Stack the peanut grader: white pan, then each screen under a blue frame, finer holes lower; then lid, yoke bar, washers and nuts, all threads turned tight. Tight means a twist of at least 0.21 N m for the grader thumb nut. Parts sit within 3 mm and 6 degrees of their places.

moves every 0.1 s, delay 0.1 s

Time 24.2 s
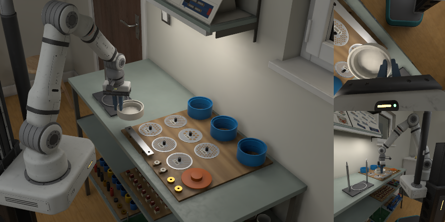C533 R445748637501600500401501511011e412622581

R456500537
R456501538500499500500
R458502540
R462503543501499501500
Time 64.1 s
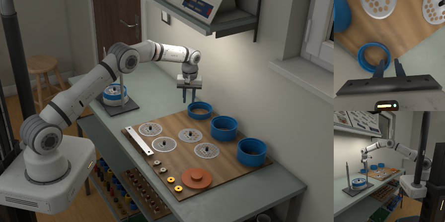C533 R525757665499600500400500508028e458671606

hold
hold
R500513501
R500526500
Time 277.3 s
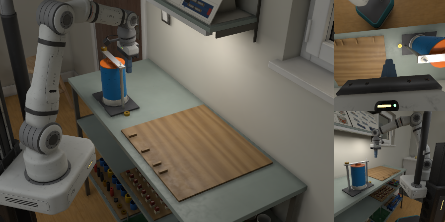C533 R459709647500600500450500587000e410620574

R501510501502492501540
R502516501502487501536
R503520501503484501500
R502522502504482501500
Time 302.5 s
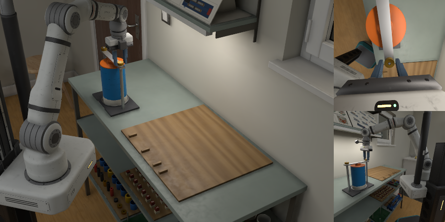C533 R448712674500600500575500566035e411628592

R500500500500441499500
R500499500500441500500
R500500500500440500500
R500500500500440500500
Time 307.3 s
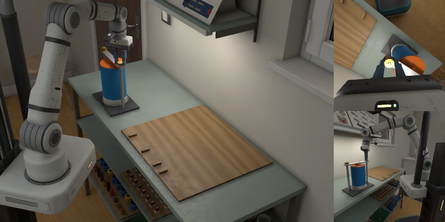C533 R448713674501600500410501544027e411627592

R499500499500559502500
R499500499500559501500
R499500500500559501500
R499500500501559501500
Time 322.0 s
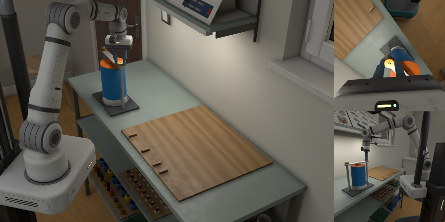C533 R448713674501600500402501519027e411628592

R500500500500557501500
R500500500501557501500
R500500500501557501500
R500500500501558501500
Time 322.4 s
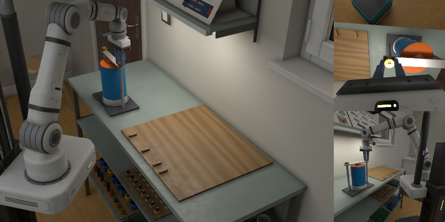C533 R448713674501600499445501583027e411628592

R500500500501557501500
R500500500501557501500
R500500500501557501500
R500500500500558500500
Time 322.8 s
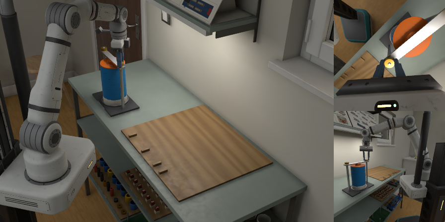C533 R448713674500600500521500598027e412628592

R500500500500558500500
R500500500500556500500
R500500500500545501500
R500500500500532501500
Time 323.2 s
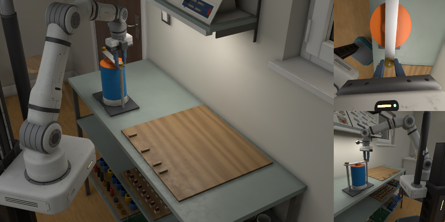C533 R448713674500600500584500554027e411628592

R500500500500523500500
R500500500500520500500
R500500500500520500500
R500500500500520500500
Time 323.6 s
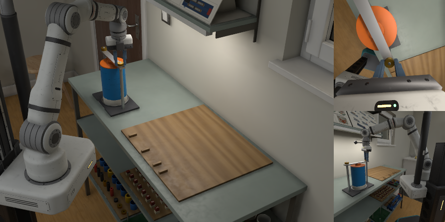C533 R448713674500600500599500515027e411628592

R500500500500520501500
R500500500500520501500
R500500500500515500500
R500500500500498500500
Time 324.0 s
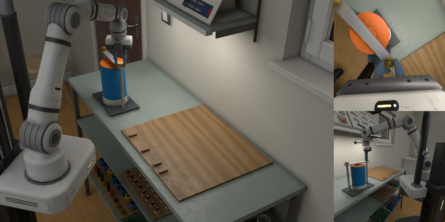C533 R448713674500600500599500488027e412628592

hold
hold
hold
hold
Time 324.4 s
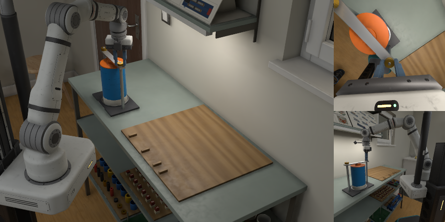C533 R448713674500600500600500493026e412628592

R500500500500507500500
R500500500500514500500
R500500500500513500500
R500500500500507500500
hold
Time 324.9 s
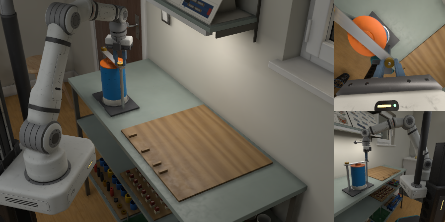C533 R448713674500600500598500481026e412628592

hold
R500500500500502500510
R500500500500502500508
hold
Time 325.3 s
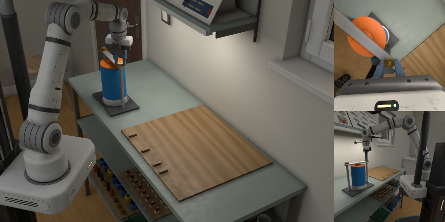C533 R448713674500600500598500479032e412628592

hold
R500498500
R500490500
R500481499
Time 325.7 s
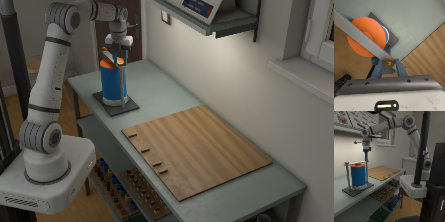C533 R448713674500600500598500478034e412628592

R497472498
R494467496
R487470493
R479477488
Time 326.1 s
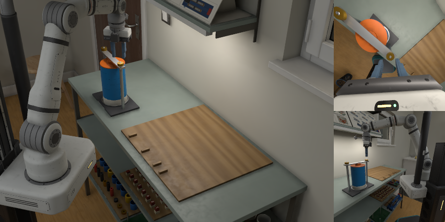C533 R446700672500600500598500478034e409625588

R468485481
R462489477500499501500
R468493480500498501500
R484496489
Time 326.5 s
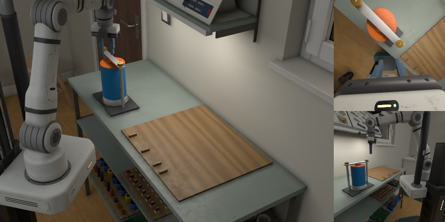C533 R433695664500600500598500479034e402620578

hold
R501500500500500501500
R500500500
hold
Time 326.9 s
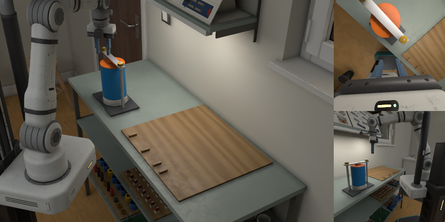C533 R432695664499600500598501480034e402619577

hold
hold
hold
hold
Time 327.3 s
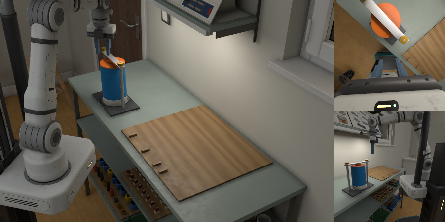C533 R432695664499600500598501480034e402619577

hold
hold
hold
hold
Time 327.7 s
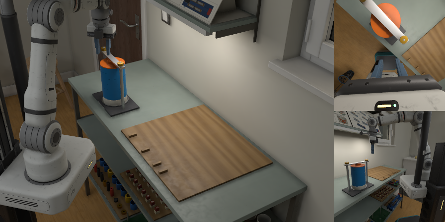C533 R432695664499600500598501480034e402619577

done
